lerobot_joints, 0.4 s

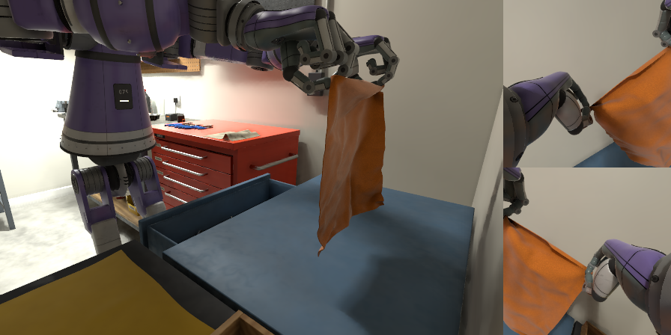R joints 91 21 -84 70 22 -44 67, 708 -29 1157, 53 9 -84, 83 14 54, 0, tips 16 41 106, 19 52 107, 7 45 63, -11 43 56. L joints 88 38 -79 76 28 -38 58, 709 180 1159, 54 -6 -84, -84 8 -54, 0, tips 17 -39 107, 19 -51 107, 7 -45 63, -10 -43 56. Torso joints 533. Base. Camera 865 -380 1156, -62 73 -28, 76 65 1
{"right_j1.pos": 91.0, "right_j2.pos": 20.7, "right_j3.pos": -84.2, "right_j4.pos": 70.4, "right_j5.pos": 22.3, "right_j6.pos": -43.9, "right_j7.pos": 67.0, "right_grip.pos": 0, "right_thumb_x.pos": 15.8, "right_thumb_y.pos": 40.5, "right_thumb_z.pos": 106.0, "right_index_x.pos": 19.3, "right_index_y.pos": 51.5, "right_index_z.pos": 107.3, "right_middle_x.pos": 6.5, "right_middle_y.pos": 44.8, "right_middle_z.pos": 62.7, "right_ring_x.pos": -10.8, "right_ring_y.pos": 42.8, "right_ring_z.pos": 55.6, "left_j1.pos": 88.1, "left_j2.pos": 38.3, "left_j3.pos": -79.2, "left_j4.pos": 76.0, "left_j5.pos": 27.9, "left_j6.pos": -37.6, "left_j7.pos": 58.3, "left_grip.pos": 0, "left_thumb_x.pos": 17.0, "left_thumb_y.pos": -39.3, "left_thumb_z.pos": 106.5, "left_index_x.pos": 19.3, "left_index_y.pos": -50.8, "left_index_z.pos": 107.2, "left_middle_x.pos": 6.6, "left_middle_y.pos": -44.9, "left_middle_z.pos": 62.6, "left_ring_x.pos": -9.9, "left_ring_y.pos": -42.7, "left_ring_z.pos": 55.7, "t1.pos": 532.9, "forward.pos": 0.0, "left.pos": 0.0, "turn_left.pos": 0.0}

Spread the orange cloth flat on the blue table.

{"right_j1.pos": 90.6, "right_j2.pos": 20.1, "right_j3.pos": -83.5, "right_j4.pos": 69.4, "right_j5.pos": 19.9, "right_j6.pos": -44.4, "right_j7.pos": 68.5, "right_grip.pos": 0, "right_thumb_x.pos": 19.9, "right_thumb_y.pos": 55.6, "right_thumb_z.pos": 96.5, "right_index_x.pos": 22.0, "right_index_y.pos": 37.8, "right_index_z.pos": 98.5, "right_middle_x.pos": 6.5, "right_middle_y.pos": 44.1, "right_middle_z.pos": 63.3, "right_ring_x.pos": -10.3, "right_ring_y.pos": 42.6, "right_ring_z.pos": 55.7, "left_j1.pos": 87.8, "left_j2.pos": 37.9, "left_j3.pos": -78.8, "left_j4.pos": 75.3, "left_j5.pos": 26.3, "left_j6.pos": -37.1, "left_j7.pos": 58.8, "left_grip.pos": 0, "left_thumb_x.pos": 20.3, "left_thumb_y.pos": -54.8, "left_thumb_z.pos": 96.4, "left_index_x.pos": 22.4, "left_index_y.pos": -36.7, "left_index_z.pos": 98.2, "left_middle_x.pos": 6.6, "left_middle_y.pos": -44.7, "left_middle_z.pos": 62.8, "left_ring_x.pos": -9.9, "left_ring_y.pos": -42.7, "left_ring_z.pos": 55.6, "t1.pos": 532.9, "forward.pos": 0.2, "left.pos": 0.1, "turn_left.pos": 0.0}
